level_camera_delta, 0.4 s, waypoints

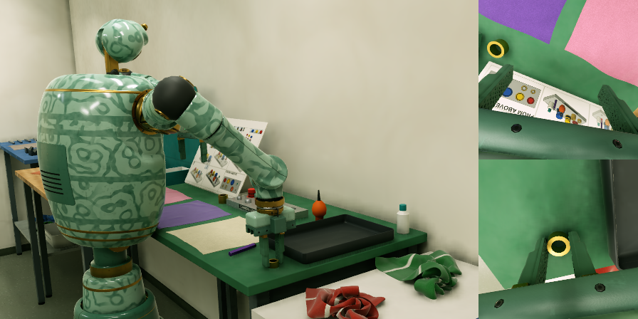R 54 470 1263, 0 100 0, 88 0 47, 28. L -185 332 1975, 1 100 0, -69 1 72, 110. Base. Camera 1336, -1 17 98, 100 5 0

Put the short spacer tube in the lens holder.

R500496500500500500490 L500500500 B500500500
